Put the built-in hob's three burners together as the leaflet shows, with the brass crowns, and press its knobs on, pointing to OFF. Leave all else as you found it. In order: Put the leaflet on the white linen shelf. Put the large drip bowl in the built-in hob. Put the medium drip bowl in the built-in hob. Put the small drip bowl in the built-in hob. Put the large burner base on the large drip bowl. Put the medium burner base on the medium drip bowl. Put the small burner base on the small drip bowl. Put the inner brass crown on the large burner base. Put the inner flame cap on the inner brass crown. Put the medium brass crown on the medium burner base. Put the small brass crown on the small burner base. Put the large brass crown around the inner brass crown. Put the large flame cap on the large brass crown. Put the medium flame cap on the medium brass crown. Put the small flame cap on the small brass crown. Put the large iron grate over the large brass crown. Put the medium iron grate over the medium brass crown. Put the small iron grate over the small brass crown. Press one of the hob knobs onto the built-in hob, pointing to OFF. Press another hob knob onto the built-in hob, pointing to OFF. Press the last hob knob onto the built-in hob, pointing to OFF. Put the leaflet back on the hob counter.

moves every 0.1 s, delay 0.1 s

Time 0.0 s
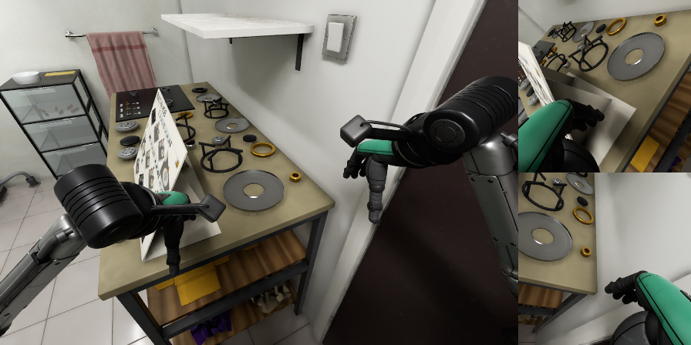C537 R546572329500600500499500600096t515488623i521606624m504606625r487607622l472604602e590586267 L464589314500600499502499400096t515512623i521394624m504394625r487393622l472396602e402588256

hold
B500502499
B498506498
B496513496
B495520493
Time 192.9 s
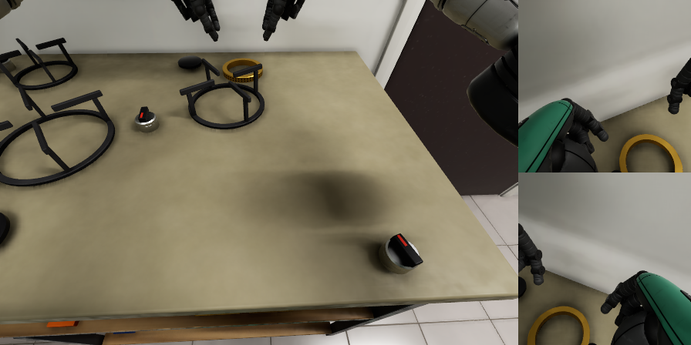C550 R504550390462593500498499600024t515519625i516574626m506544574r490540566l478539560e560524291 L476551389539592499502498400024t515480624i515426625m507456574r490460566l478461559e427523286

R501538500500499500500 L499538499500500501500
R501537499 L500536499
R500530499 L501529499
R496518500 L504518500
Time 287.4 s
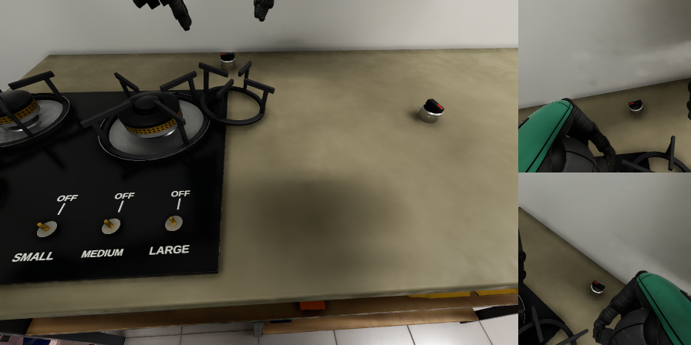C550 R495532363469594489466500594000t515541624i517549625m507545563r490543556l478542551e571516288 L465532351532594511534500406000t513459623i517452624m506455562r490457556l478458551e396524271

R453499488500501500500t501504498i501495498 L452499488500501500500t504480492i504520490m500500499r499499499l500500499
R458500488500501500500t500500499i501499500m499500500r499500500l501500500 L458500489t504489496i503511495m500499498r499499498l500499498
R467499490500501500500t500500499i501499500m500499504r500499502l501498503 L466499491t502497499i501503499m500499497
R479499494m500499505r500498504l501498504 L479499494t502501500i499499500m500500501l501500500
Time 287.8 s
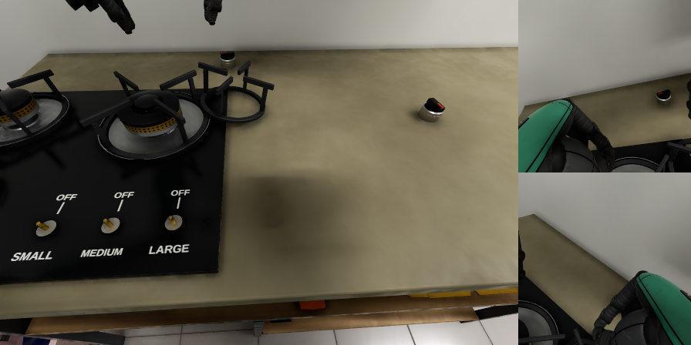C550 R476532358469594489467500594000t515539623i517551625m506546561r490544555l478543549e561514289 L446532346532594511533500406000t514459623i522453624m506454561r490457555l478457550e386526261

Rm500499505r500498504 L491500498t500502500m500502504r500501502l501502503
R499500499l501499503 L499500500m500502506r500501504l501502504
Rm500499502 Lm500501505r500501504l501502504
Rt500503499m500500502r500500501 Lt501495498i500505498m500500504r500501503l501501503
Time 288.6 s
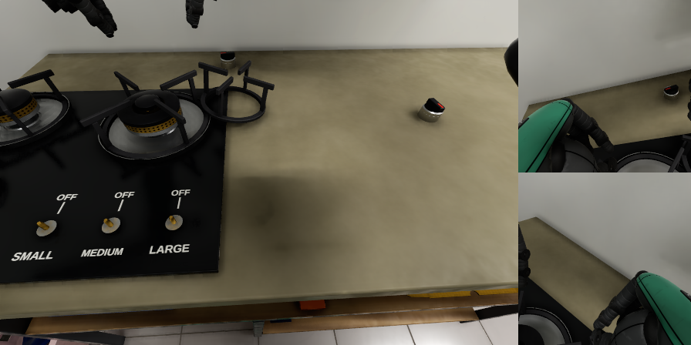C550 R474532357467594490473501596000t515535623i518551626m506544570r490542561l479540555e563514289 L444532346532595508528499404009t514471624i517436625m506457573r490460564l479461558e387526262

R524507492497515502500i498514499r500500502l500500502 L526504508497514502500i499497500m500500501l500500501e515498517
R525507491497516502500r500500502 L528504509497516502500r500500501e517499518
R526509491497516502500t500499501r500500502l500500502 L529505509497516502500
R526508492497516502500t500501501r500500502 L529505509498516502500
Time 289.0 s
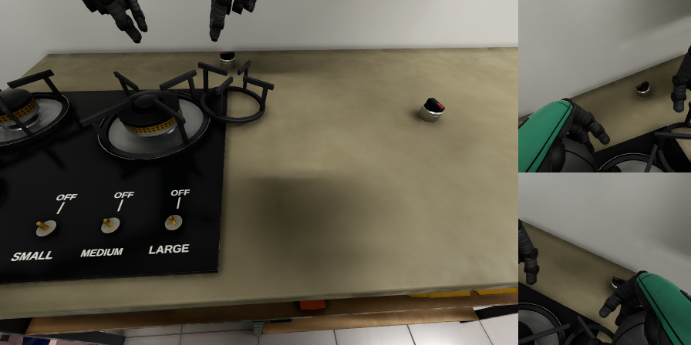C550 R484536354463593495494504600016t515525624i515569626m506544574r490542563l478540557e575514286 L455535350530595496506494400016t514475624i516431626m506457574r490460566l479461559e394526269

R526509491497516502500 L529506509498516503500
R525508491498516503500r500499501l501499501 L529506509498516503500
R525508491498516503500r500499501 L528505509498516503500t500499500
R524508491498515503500 L527504508499515503500t501499500
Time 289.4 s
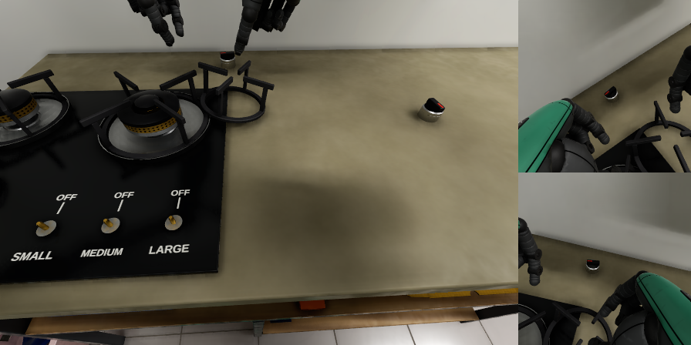C550 R495539350458591501518507598016t515526625i515569626m506544574r490541565l479539559e585516283 L468537353524596486482490402016t514475624i516431626m506457574r490460566l479461560e404525277

R520507492498512502500e515499492 L523504507499512502500
R516505494498510501500 L518503505499510501500
R509502496499506501500 L511501503500506501500
R504502498
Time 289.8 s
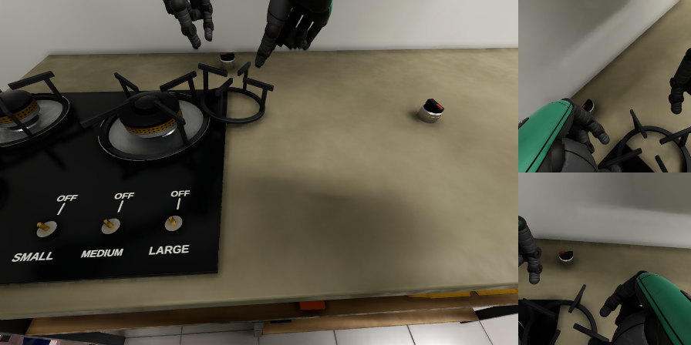C550 R503542348455589507535510593015t515526625i515569626m506544574r490541566l479539559e590516280 L477539356518596480466488407015t515474624i516431626m506457574r490460566l479461560e412525281

L501500500
L500500499500500500500
hold
R500502500 L500503500
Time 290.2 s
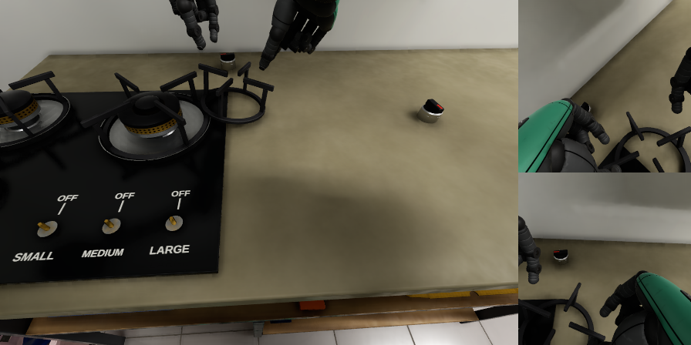C550 R504543347455589507535511593015t515526625i515569626m506544574r490541566l479539559e590517280 L477540356517597480465488407015t515474624i516431626m506457574r490460566l479461560e412525282

R500508500 L501510500
R500516500500499499500 L502519499
R500523501 L502525499
R500524501t501506500i500496500 L500525499500499499500t500495500i499503500
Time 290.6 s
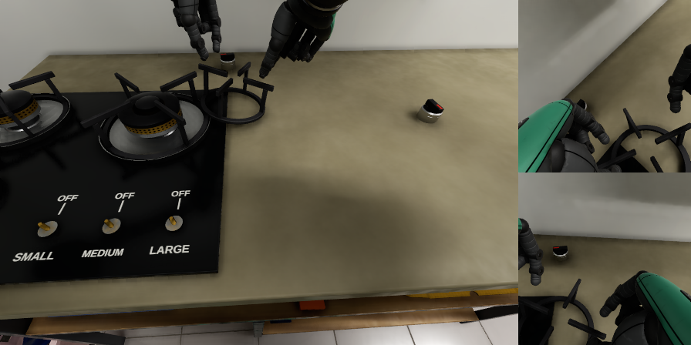C550 R504549348456590506534510593015t515526625i515569626m506544574r490541566l479539559e591519280 L478547356517597480465488407015t515474624i516431626m506457574r490460566l479461560e411529281

R500520500 L500521500e493508497
R500513499t500505500i500495500 L500514500t500495500i500504500
R500506499t500505500i500495500 Lt500496500i501504500
Rt499505500i500495500 L500500499t500496500i501504500
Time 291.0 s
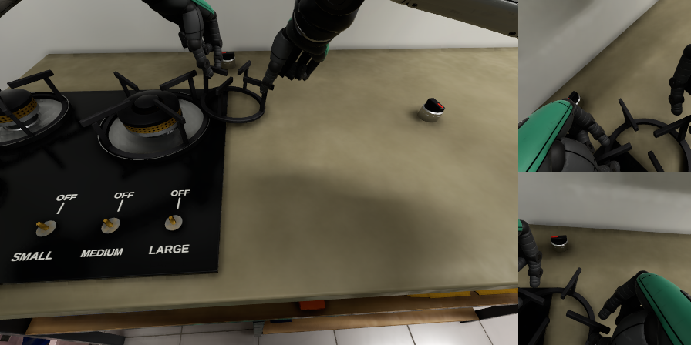C550 R504555347456590506534510593007t515532625i515564626m506544574r490541566l479539559e591522280 L478553356518596481466488407007t515468624i515435626m506457574r490460566l479461560e409531280

Rt500505500i501495500 Lt500496500i500504500
Rt500505500i501495500 Lt500496500i500504500
Rt500505500i500495500 Lt500496500i500504500
Rt500505500i500495500 Lt499495500i500504500
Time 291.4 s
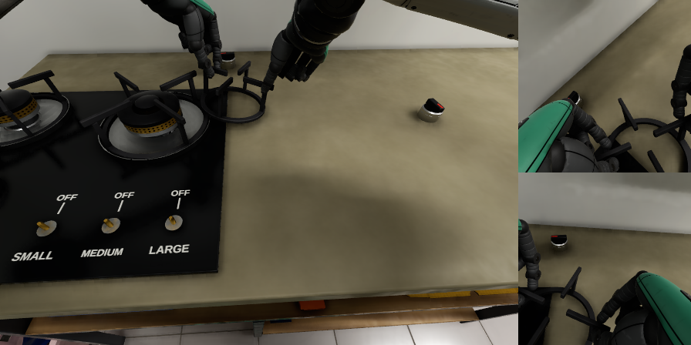C550 R504555347456590506534510593000t515538625i516558626m506544574r490541566l479539559e591522280 L478553355518596481466488407001t515464625i516440626m506457574r490460566l479461560e409531280

Rt500500499i501494500 Lt500501500i501504501
Rt500507497i501493497 Li501504500
Rt502518493i503483492m500500498r500500498l500501498 Li501506500
Rt503529488i505475487m500500497r500500497l500500497 Lt500494499i500506498
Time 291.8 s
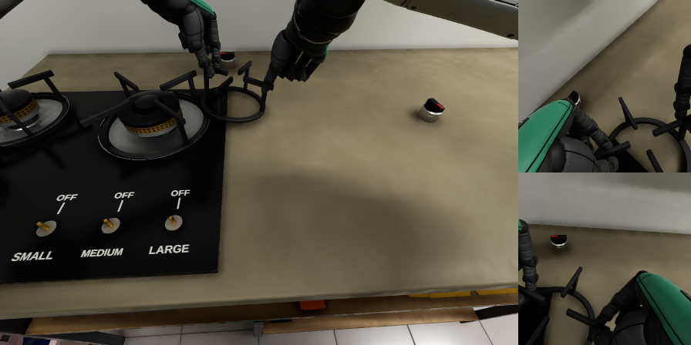C550 R504555347456590506534510593000t515539624i516555626m506544573r490541565l479539559e591522280 L478553355518596481466488407000t515465625i517444627m506457574r490460566l479461560e409531280

Rt503530486i505473486m500500497l501500497 Lt501484495i502513494m500500498r500500498l500499498
Rt503528487m500500497r500500497l501501498 Lt502475491i504522489m500500497r500500497l501500497
R500497500t504527487m500500497r500500497l501501498 L500498500t503470487i505526485m500500497l501499497
R500495500m500500497l500500498e500495499 L500495500t503472487m500500497r500500497l501499497
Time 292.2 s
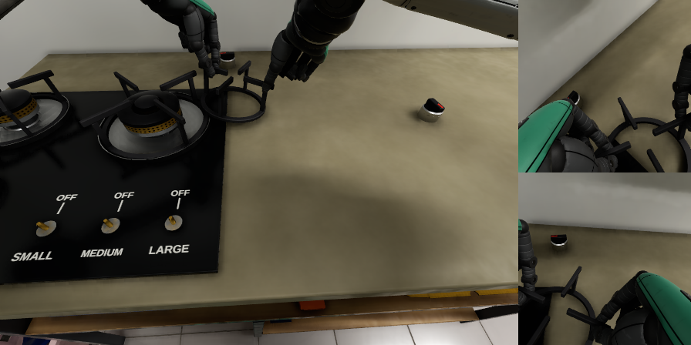C550 R504555348456590506534510593000t515541624i517555625m506544569r490541562l479540555e591522280 L478553355518596481466488407000t515461624i516446625m506457572r490460564l479461557e409531280

R500493499m500500497r500500497l500500498 L500492499i506527485m500500497r500500497
R501491498 L501491499m500500497l500500498
R503487499m500500497r500501497l500501498 L503487499m500500497r500500497l500500498
R505478500500499499500 L505479499501500499500
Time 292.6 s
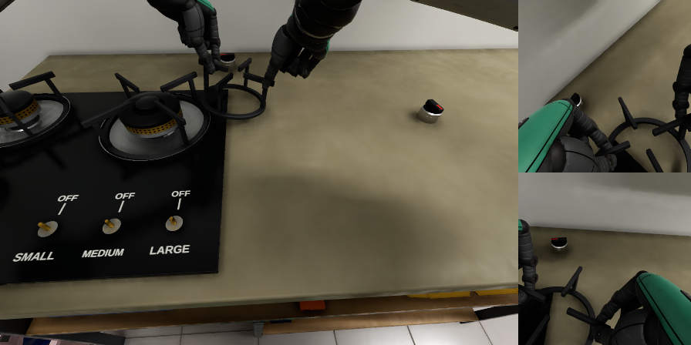C550 R504552348456590506535510593000t516541624i517555625m506544566r490541559l479540553e591520280 L478550356518596481466488407000t515460624i516446625m506457568r490460560l479460554e410529280

R503469498502499497500 L503471498502500496500i506527486m500500497r500499497l500499498
R498461496504500493500m500501498r499501498l500501499 L498466497504501493500
R494460496504501491500e483474503 L494467496504501491500t504474488m500500497r500499498l500499498
R494466496504500491500e484476502 L493472496504500492500
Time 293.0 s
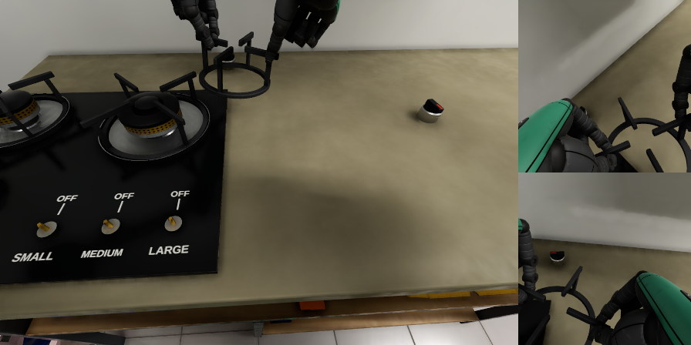C550 R504537347464593510535503594000t516541624i517555625m506545564r490542556l478542552e587512280 L478537355527595485464495407000t515460624i516445625m507456565r490459558l478459552e409527280

R496478497503500494500e489485501 L495482498503500494500
R499490499 L499491499i506528486m500499499r500499499l500499499
hold
R501499499
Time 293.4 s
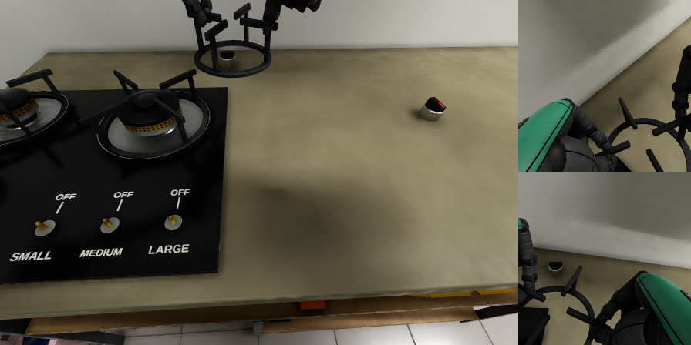C550 R503531346469594513536499593000t516541624i517555625m506545563r490542556l478542551e584508280 L478532354532594487464499407000t515460624i516445626m507456563r490458556l478458551e407526279

hold
hold
hold
L500500500
hold
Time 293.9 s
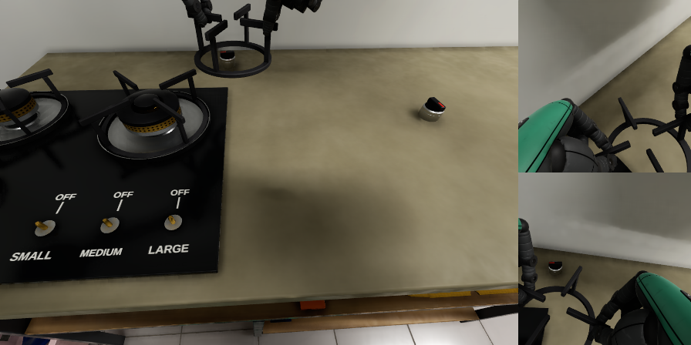C550 R504531346469594513535499594000t516541624i517555625m506545563r490542556l478542551e585508280 L478532354532594487464499407000t515460624i516445626m507455563r490458556l478458551e407526279

hold
hold
R495499501500496500500 L493499497500497500500
R490499504500492500500 L487499495500493500500
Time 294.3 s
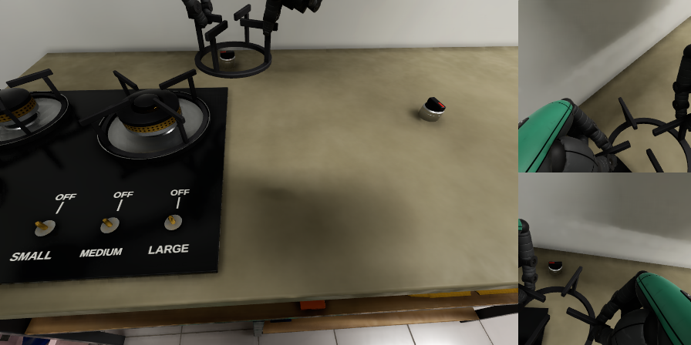C550 R503531346469594512533499594000t516541624i517555625m506545563r490542556l478542551e584508280 L477532354532594488466499406000t515460624i516445626m507455563r490458556l478458551e406527278

R484499506500489500500 L480499494500489500500e482498488
R480498507500486500500 L476499493500486500500
R478498508500485500500 L475498492500485500500
R478498509500484501500 L475498492500485500500
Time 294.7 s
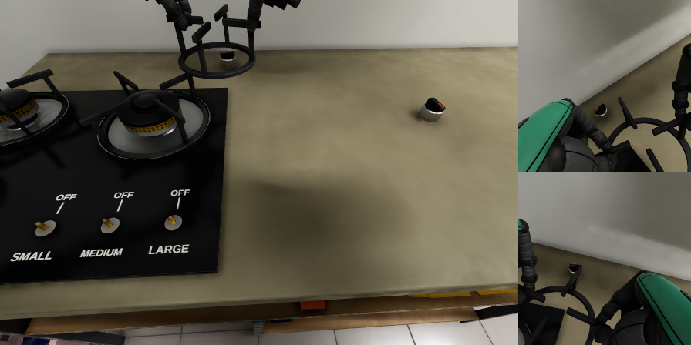C550 R495531350468595505515500599000t516541624i517555625m506545563r490542556l478542551e580510283 L467532352534594494485499401000t515460624i516445626m507455563r490458556l478458551e398526273

R477499509500484501500 L476499492500485500500
R477499508501485501500 L476499492500485500500
R476498508501485500500 L476499492500485500500
R475498508500484500500e479500505 L477498492500485500500
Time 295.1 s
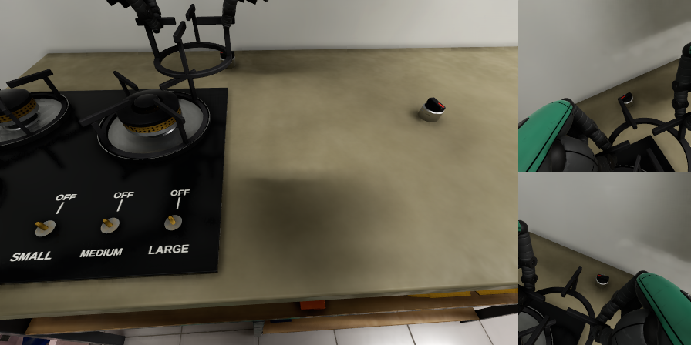C550 R485531353467594498492500600000t516541624i517555625m506545563r490542556l478542551e572512286 L457532349534594503508500400000t515460624i516445626m507455563r490458556l478458551e391527267

R475499508500484501500 L477499492499485500500
R476498508501486501500 L479499493499486500500
R480499507500488500500 L483499494500488501500
R485498505500491500500 L488498495500492501500
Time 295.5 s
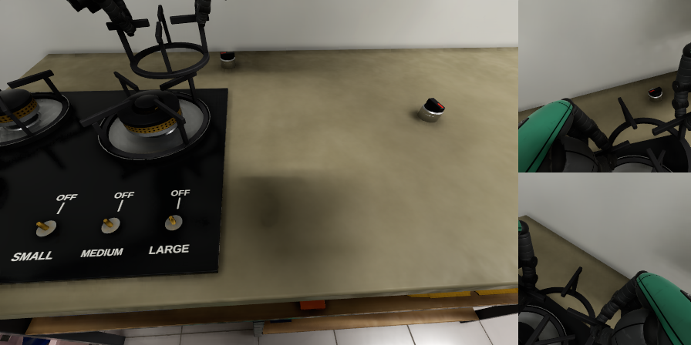C550 R475531357469594490471500596000t516541624i517555625m506545563r490542556l478542551e562513288 L448532347533594509528500404000t515460624i516445626m507455563r490458556l478458551e387527262

R492499502 L493498497500496500500
hold
hold
hold
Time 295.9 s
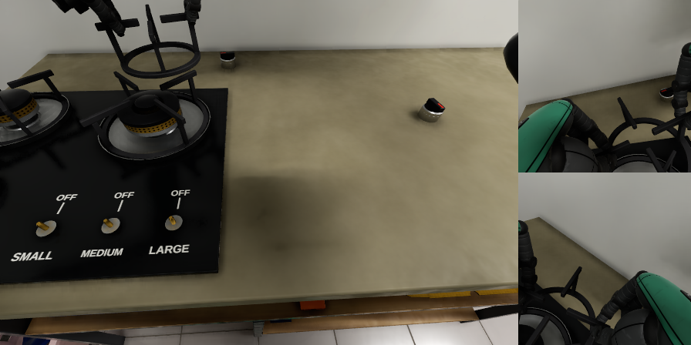C550 R473531358469594489468500595000t516541624i517555625m506545563r490542556l478542551e559513289 L446532346532594510532500405000t515460624i516445626m507455563r490458556l478458551e387527261

L500499499
B498500508
B494501521
B489501536
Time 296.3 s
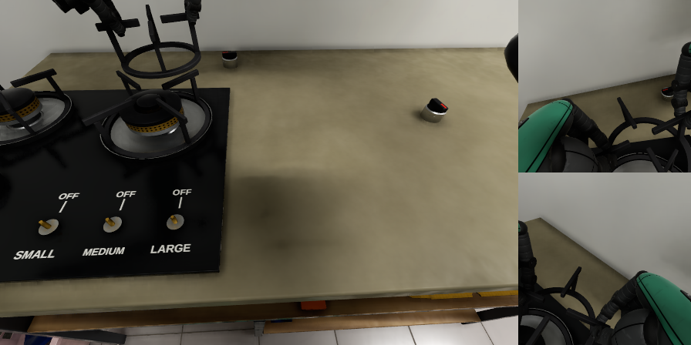C550 R473531357468594489468500595000t516541624i517555625m506545563r490542556l478542551e559513288 L446532346532594510532499405000t515460624i516445626m507455563r490458556l478458551e386526261

B485501549
B482501560
B481501568
B480501572
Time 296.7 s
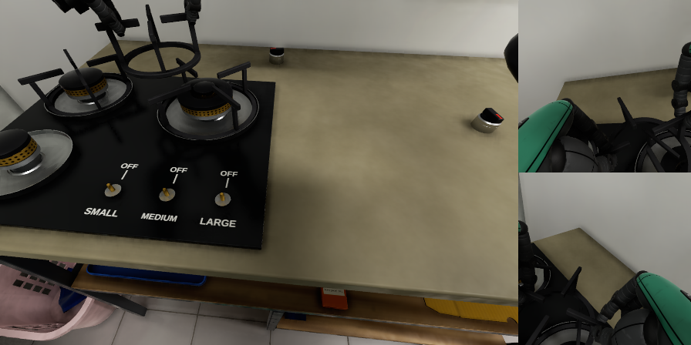C550 R473531358469594489468500595000t516541624i517555625m506545563r490542556l478542551e559513289 L446532346532594510532500405000t515460624i516445626m507455563r490458556l478458551e387527261

B479501572
B479501569
B481501564
B485501555
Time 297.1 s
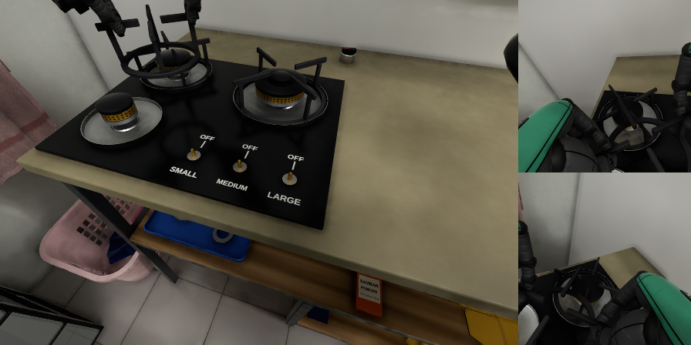C550 R473531358469594489468500595000t516541624i517555625m506545563r490542556l478542551e559513289 L446532346533594510532500405000t515460624i516445626m507455563r490458556l478458551e387527262

B488501542
Lt503473487r499499499 B492501528
B496500514
hold
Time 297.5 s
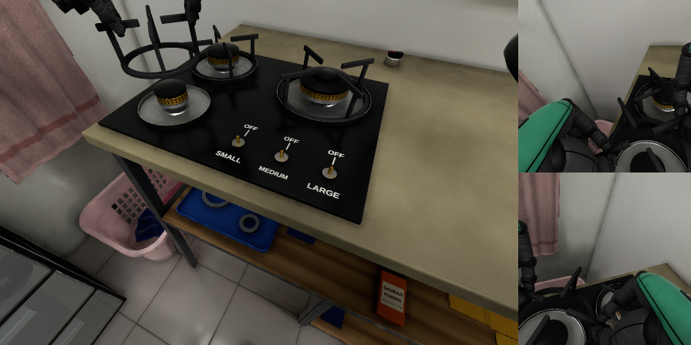C550 R473531358469595490468500595000t516541624i517555625m506545563r490542556l478542551e560513289 L446532346533594511532500405000t515460624i516445626m507455563r490457556l478458551e387527262

hold
hold
hold
hold
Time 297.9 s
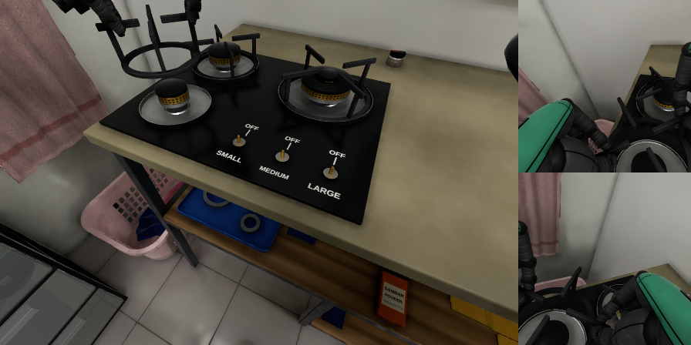C550 R473531357469594489468500595000t516541624i517555625m506545563r490542556l478542551e559513289 L446532346532594510532499405000t515460624i516445626m507455563r489457556l478458550e387527261

hold
hold
R501508498501500499500 L501510497501500499500
R501519495502500497500 L501523495502500497500
